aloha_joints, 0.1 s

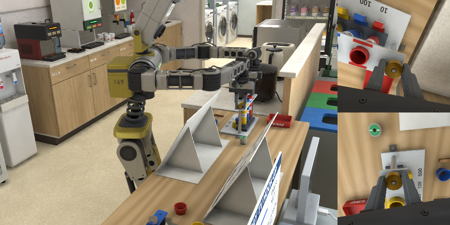R joints 89 4 -89 67 -91 90 165, 499 22 161, 0 0 -100, -98 22 0, 28. L joints 86 30 -82 59 -96 93 -165, 578 231 160, 0 0 -100, 24 97 0, 29. Torso joints 468. Base. Camera 334 -1671 804, -10 92 -37, 99 10 -4
[1.501, 0.521, -1.437, 1.034, -1.673, 1.627, -2.880, 0.26, 1.558, 0.077, -1.557, 1.169, -1.590, 1.576, 2.884, 0.25, 0.468, 0.000, 0.000, 0.000]

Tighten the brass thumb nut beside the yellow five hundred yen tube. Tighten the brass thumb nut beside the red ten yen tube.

[1.502, 0.520, -1.437, 1.034, -1.673, 1.624, -2.889, 0.00, 1.558, 0.077, -1.556, 1.170, -1.590, 1.576, 2.895, 0.00, 0.468, 0.000, 0.000, 0.000]
